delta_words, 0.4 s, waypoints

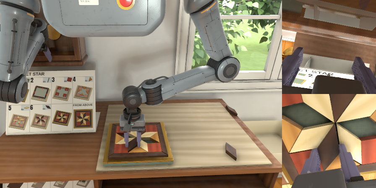R -33 543 689, 0 100 0, 100 0 4, 37. L -496 272 990, -3 83 56, 100 0 5, 94. Base. Camera 595, 0 42 91, 100 0 0

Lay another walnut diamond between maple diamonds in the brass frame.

R right 1 near 1 open 15 L right 0 B500500500
